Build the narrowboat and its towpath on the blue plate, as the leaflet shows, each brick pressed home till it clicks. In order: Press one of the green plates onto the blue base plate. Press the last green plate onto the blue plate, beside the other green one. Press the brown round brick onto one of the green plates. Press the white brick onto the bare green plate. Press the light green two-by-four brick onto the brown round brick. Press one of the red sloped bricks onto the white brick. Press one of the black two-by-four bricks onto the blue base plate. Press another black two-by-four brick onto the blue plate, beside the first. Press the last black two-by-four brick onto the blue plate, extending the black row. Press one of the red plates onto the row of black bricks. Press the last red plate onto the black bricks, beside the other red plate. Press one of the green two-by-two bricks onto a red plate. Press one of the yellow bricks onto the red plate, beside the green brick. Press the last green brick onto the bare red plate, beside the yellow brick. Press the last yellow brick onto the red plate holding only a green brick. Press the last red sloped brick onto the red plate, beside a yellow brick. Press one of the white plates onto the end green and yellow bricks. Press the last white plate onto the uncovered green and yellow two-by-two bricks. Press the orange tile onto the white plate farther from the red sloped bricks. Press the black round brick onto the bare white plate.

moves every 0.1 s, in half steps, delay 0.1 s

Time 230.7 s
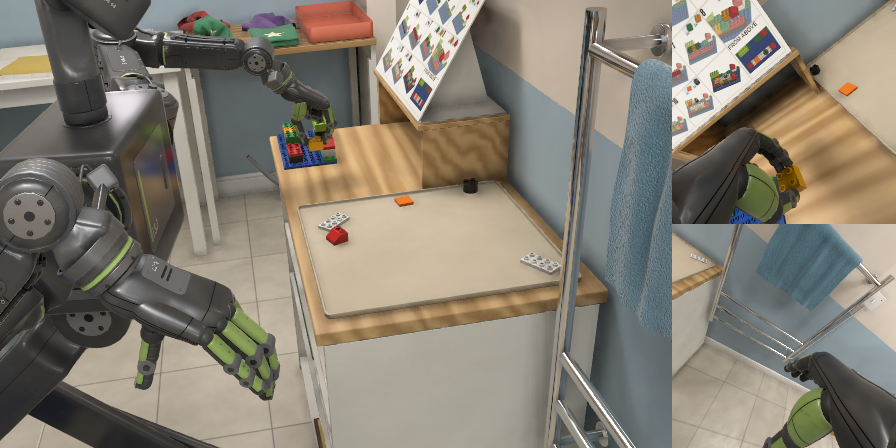C528 R463613385500600500600500500096t515488623i521606624m504606625r487607622l472604602e387615366 L482648630500600500402500480025t515474624i523434625m507434625r490458556l478458551e384591622

L460500593500508500500
L462502592501506501500
L465514586503504500500
L470524574503504500500
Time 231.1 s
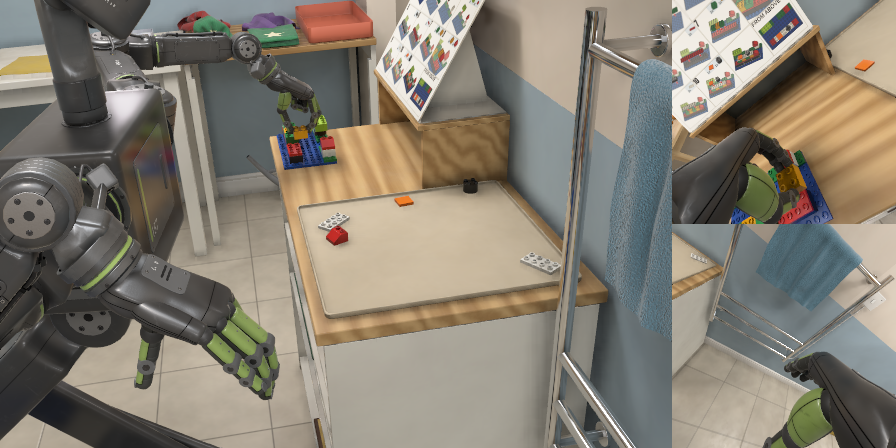C528 R463613385500600500600500500096t515488623i521606624m504606625r487607622l472604602e387615366 L474648650501600500401501485025t515474624i523434625m507434625r490458556l478458551e380593620

L481532547
L492532521
L498520507
hold
